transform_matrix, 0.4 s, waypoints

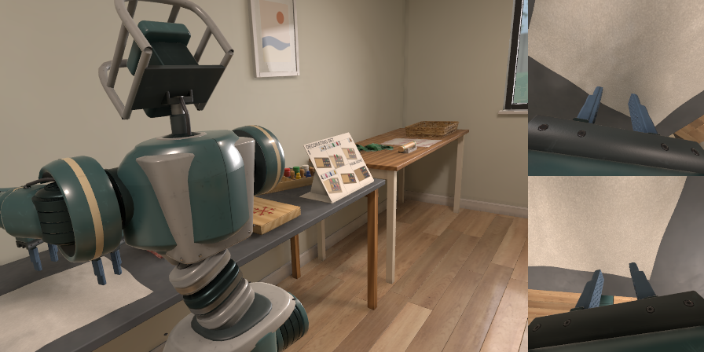R 319 97 880, 0 0 -100, 34 -94 0, 43. L 559 188 884, 8 1 -100, -39 92 -2, 43. Base. Camera -582 388 1336, 68 -69 -25, -72 -69 -8
right matrix: 0.942 0.336 -0.002 0.319 0.336 -0.942 -0.003 0.097 -0.003 0.002 -1.000 0.880; gripper: 0.043
left matrix: -0.916 -0.392 0.084 0.559 -0.393 0.920 0.010 0.188 -0.081 -0.024 -0.996 0.884; gripper: 0.043
base: 0.000 0.000 0.000

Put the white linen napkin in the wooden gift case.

right matrix: 1.000 0.012 0.001 0.303 0.012 -1.000 0.004 0.172 0.001 -0.004 -1.000 0.846
left matrix: -0.991 -0.021 0.133 0.607 -0.021 1.000 0.002 0.177 -0.133 -0.001 -0.991 0.847
